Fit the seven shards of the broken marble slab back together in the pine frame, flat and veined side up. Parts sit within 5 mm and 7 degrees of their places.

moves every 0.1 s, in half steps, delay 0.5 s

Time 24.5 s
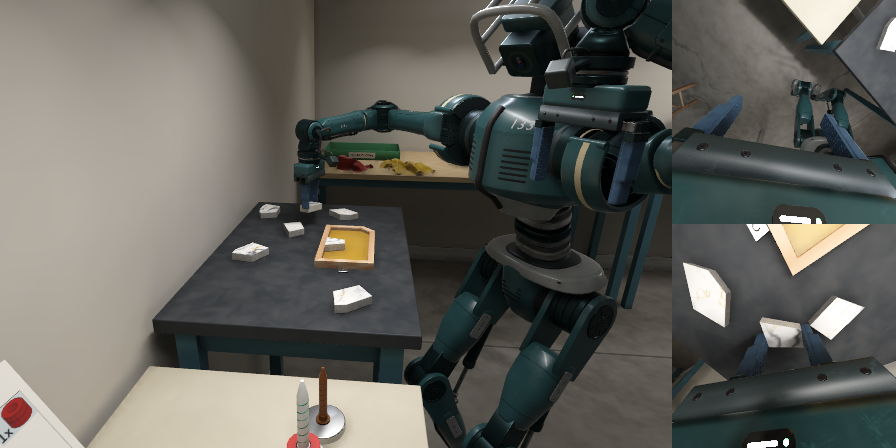C520 R482594555500600500466500406048e539535605 L577536387500600500464500593110e638515360

R532500438499416498500e470496475
R531500436499416498500e469494473
R530500438500418500500
R527498442498422501500
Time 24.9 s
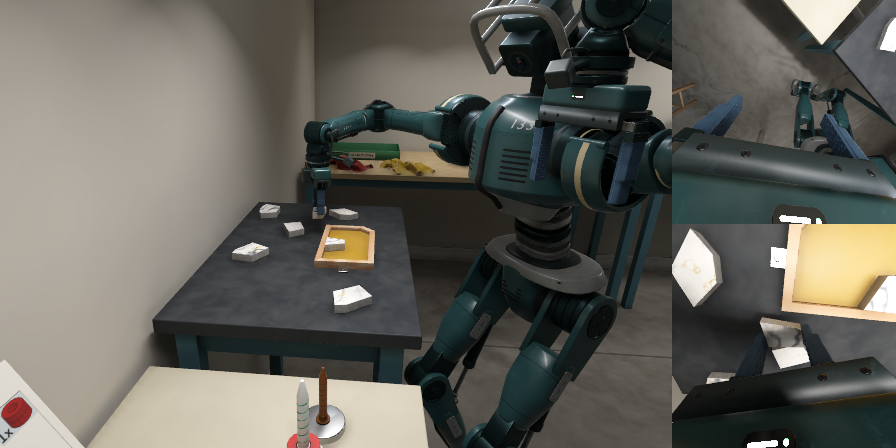C520 R488594541500600500531500405048e534535602 L577536387500600500464500593110e638515360

R523500451497434499500
R519502462499450498500
R513504476500470500500
R505508488500484500500
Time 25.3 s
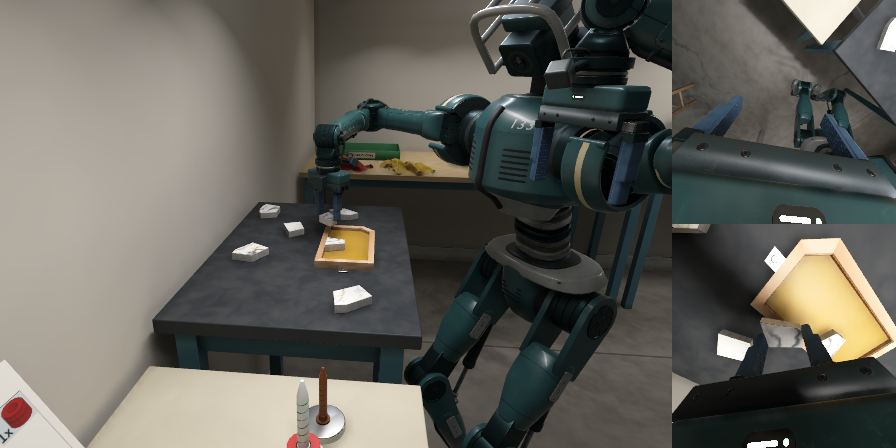C520 R496594527500600500582500443048e528533596 L577536387500600500464500593110e638515360

R501510497
R500510500
R500506500
R500504500
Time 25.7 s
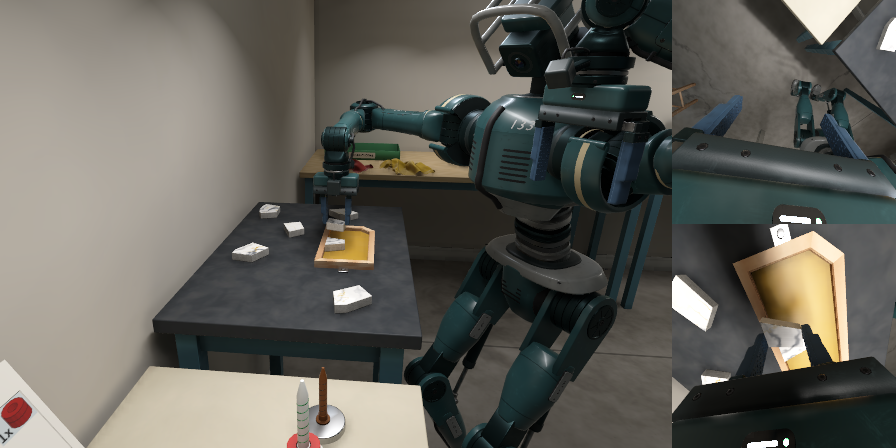C520 R500595517500600500599500485048e522533590 L577536387500600500464500593110e638515360

hold
hold
hold
R499500503
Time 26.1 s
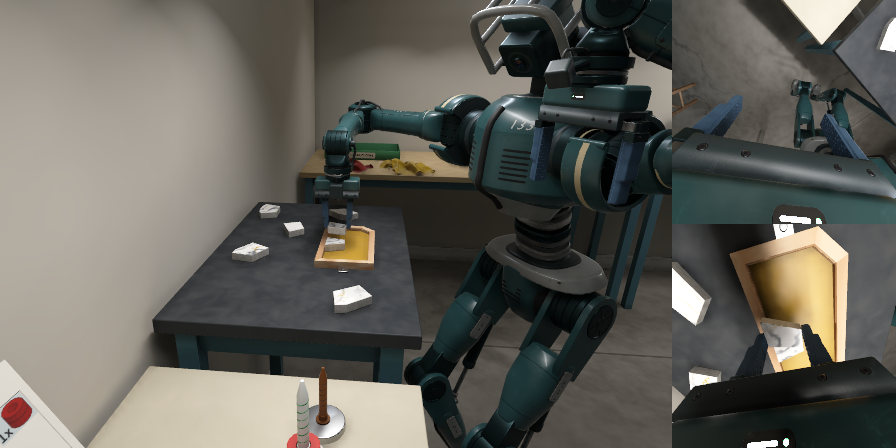C520 R501597516501600500599500489048e521534589 L577536387500600500464500593110e638515360

R499502503
R499504503
R499506503
R501508502
R500508500
R499508498
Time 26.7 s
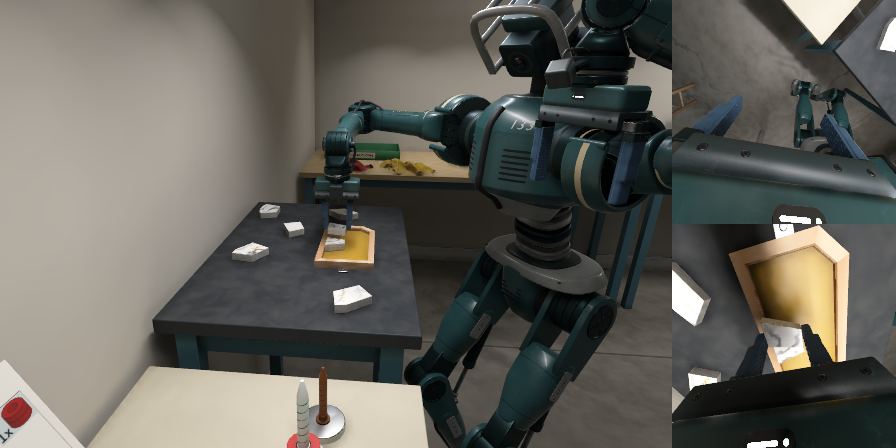C520 R501597516500600500599500489048e521534589 L577536387500600500464500593110e638515360

R500510496
R500510496
R499510498
R500510500
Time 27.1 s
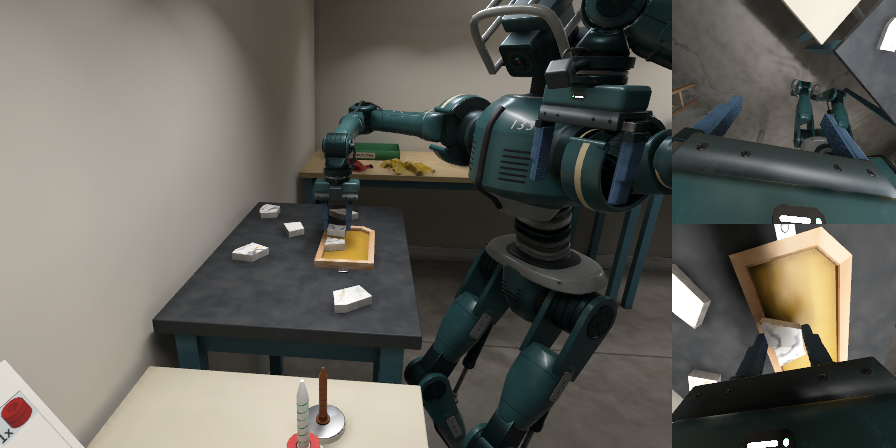C520 R501598516500600500599500489048e521535589 L577536387500600500464500593110e638515360

R500512500
R500510500
R500506500
R500504500
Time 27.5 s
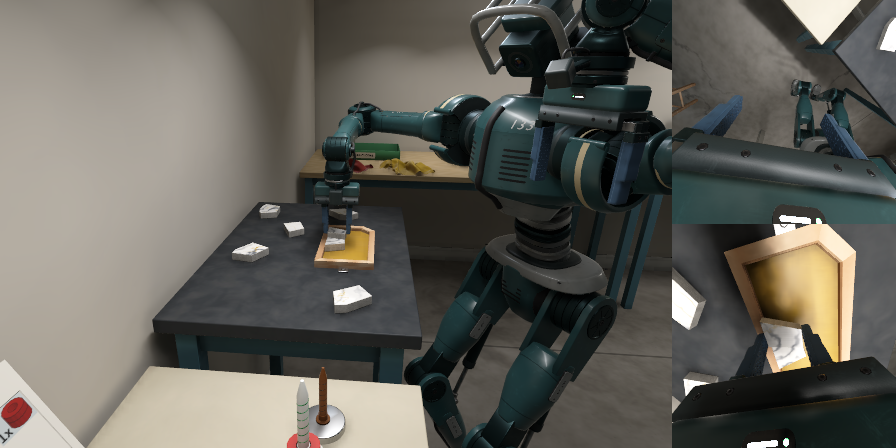C520 R501601516500600500599500489048e521535588 L577536387500600500464500593110e638515360

R500506500
hold
hold
R500502500500500500507
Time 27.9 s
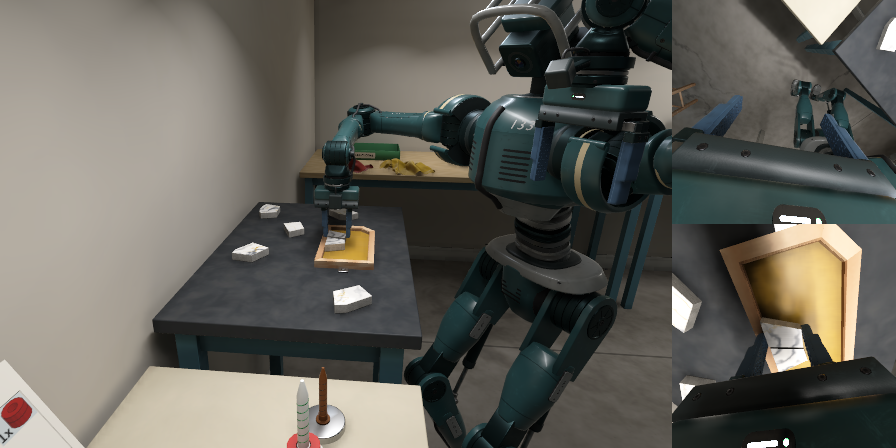C520 R501603516501600500599500489048e520536588 L577536387500600500464500593110e638515360

hold
hold
hold
R500500500
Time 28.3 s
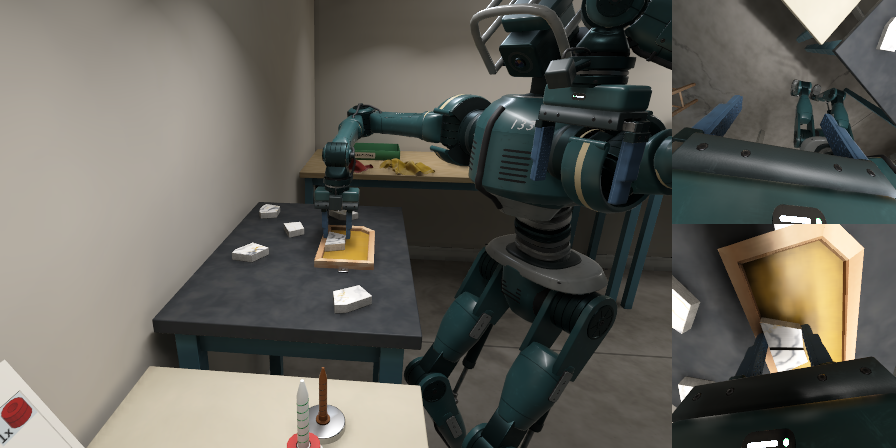C520 R501604516500600500599500489048e520536588 L577536387500600500464500593110e638515360

hold
hold
hold
R500496500
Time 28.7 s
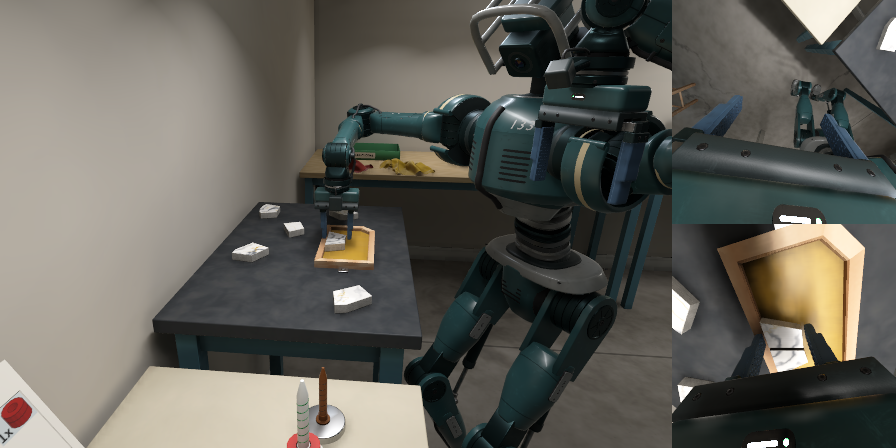C520 R501604516500600500599500489055e520537588 L577536387500600500464500593110e638515360

R499490498
R501480493500502500500
R502472481500506500520
R506468457500516500500e476480465
R507470432500526500500
R509478404500536500500
R513488386500542500500
R515494377500544500500
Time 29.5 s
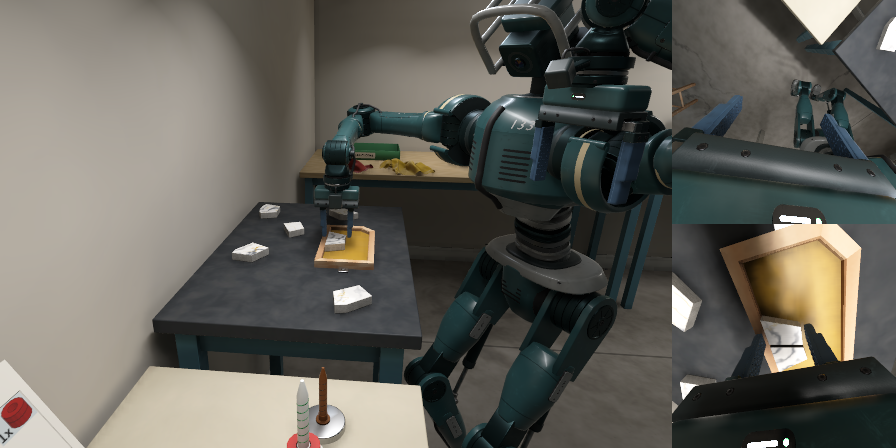C520 R501602515500600500599500488055e520536588 L577536387500600500464500593110e638515360

R513498378501546502500
R513502378499546503500
R515506377498546501500e486502377
R513510378498544501500e497502381
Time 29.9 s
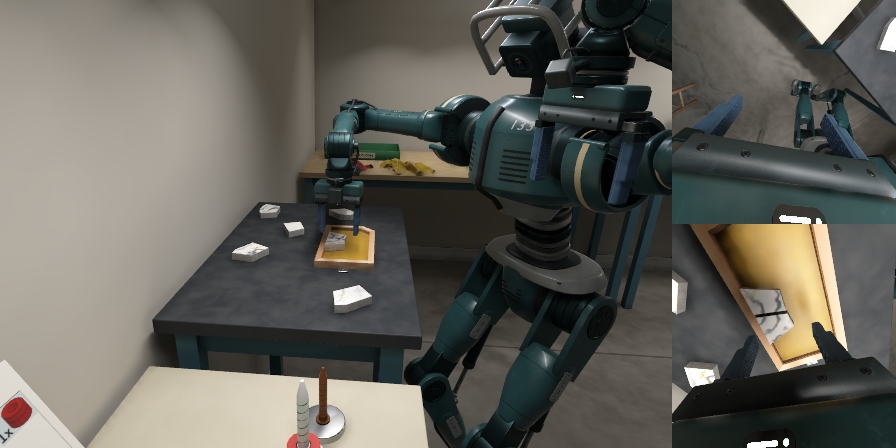C520 R502596501500600500595500470075e512533576 L577536387500600500464500593110e638515360

R511514383498542501500e507508383
R509516402500536500500e513512404
R508512425498528501500
R504508454498518501500
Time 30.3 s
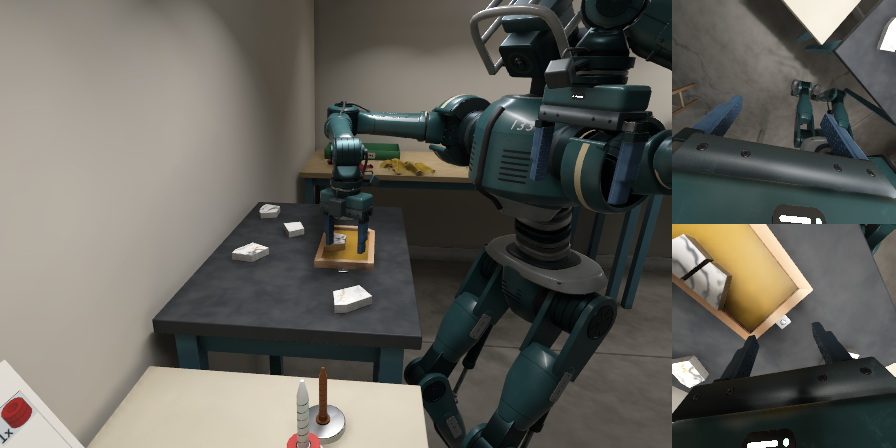C520 R506595473500600500579500439075e504533549 L577536387500600500464500593110e638515360

R500506478498510501500
hold
hold
R498500501
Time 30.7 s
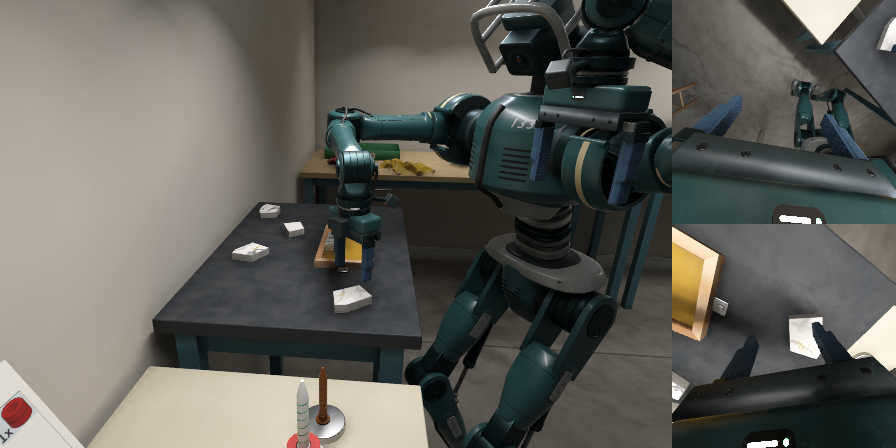C520 R509597451500600500559500419075e505534524 L577536387500600500464500593110e638515360

hold
hold
R503506501500500500495
R508514503
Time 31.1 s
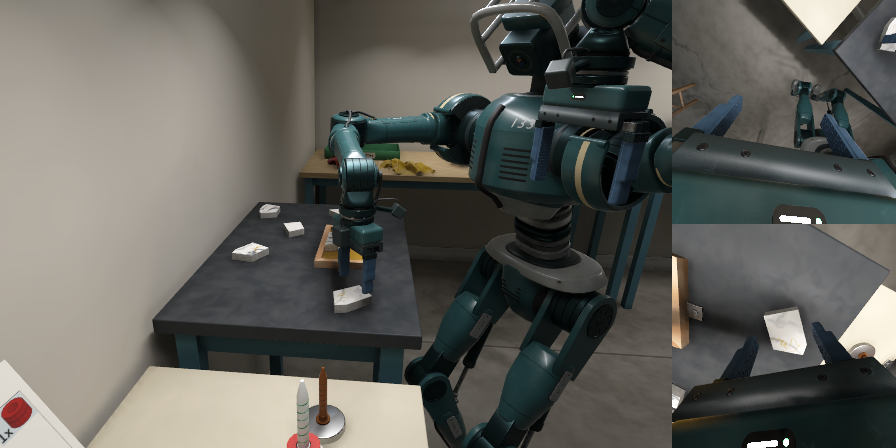C520 R510599442500600500549500413075e507535517 L577536387500600500464500593110e638515360

R510520502
R508520503
R505520502500498500500
R502518499500500500490
R500514500
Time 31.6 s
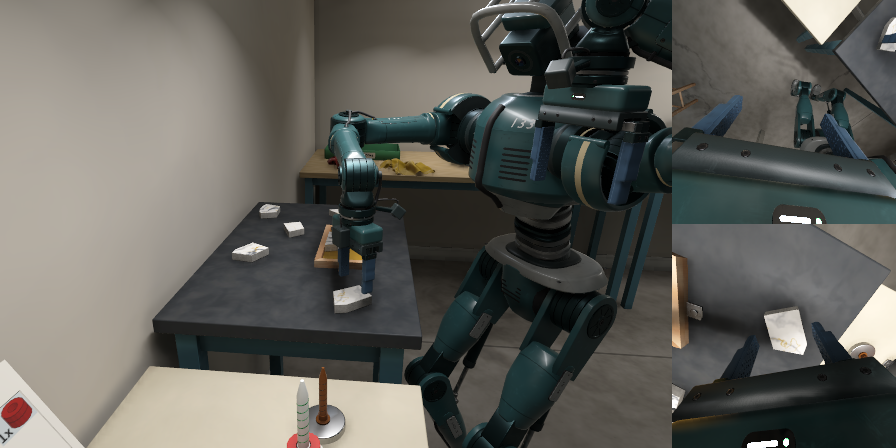C520 R510599442500600500549500413071e507535518 L577536387500600500464500593110e638515360

R500508500
R500504500
hold
hold
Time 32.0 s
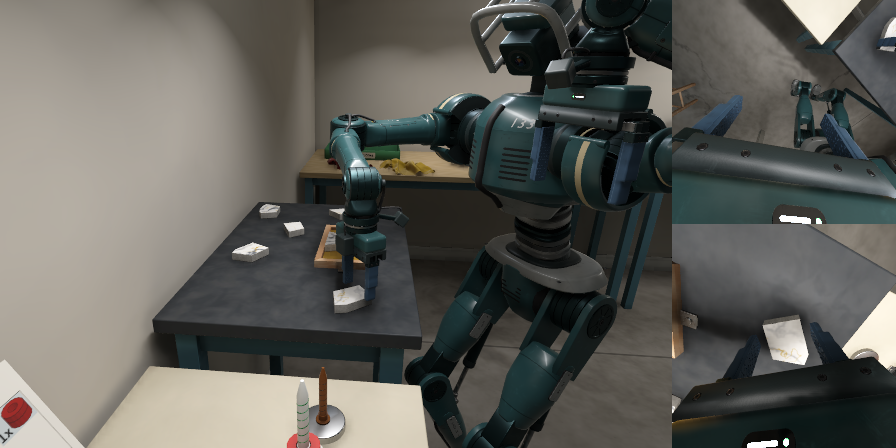C520 R512604442500600500549500413070e507538518 L577536387500600500464500593110e638515360

R500500500500498500490
hold
hold
hold
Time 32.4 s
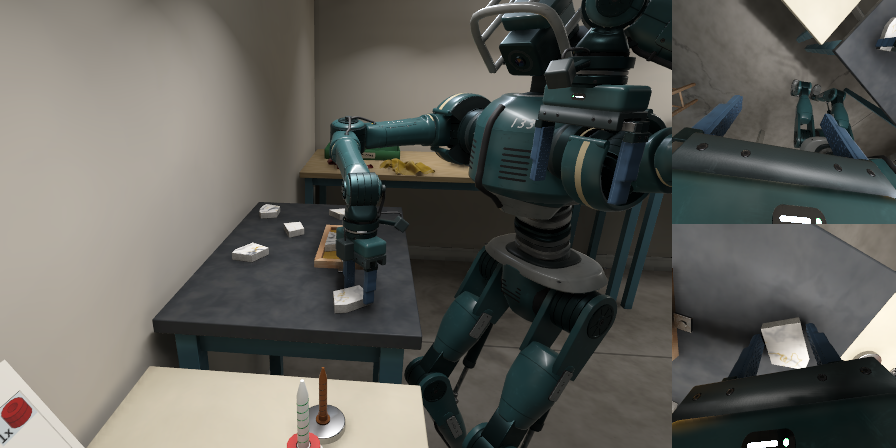C520 R512606442500600500549500413060e507539517 L577536387500600500464500593110e638515360

hold
hold
R500494500
R498488501
